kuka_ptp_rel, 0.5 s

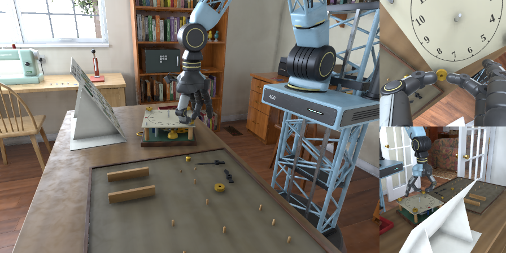R joints -6 22 -13 126 8 34 133, 545 -52 92, -1 -1 -100, -83 -56 1, 17, tips 0 -23 159, 30 95 176, 0 17 161, -30 94 176. Torso joints 476. Base. Camera 912 663 396, -42 -83 -38, -89 45 2

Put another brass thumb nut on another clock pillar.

PTP_REL {A1 0.22, A2 0.15, A3 0.11, A4 -0.22, A5 0.16, A6 0.45, A7 -0.26}
GRIP(27.4)
SET_thumb({thumb_x 0.0, thumb_y -13.7, thumb_z 3.2})
SET_index({index_x 0.0, index_y 2.1, index_z -1.1})
SET_middle({middle_x 0.0, middle_y 16.8, middle_z 4.7})
SET_ring({ring_x 0.0, ring_y 1.9, ring_z -0.9})
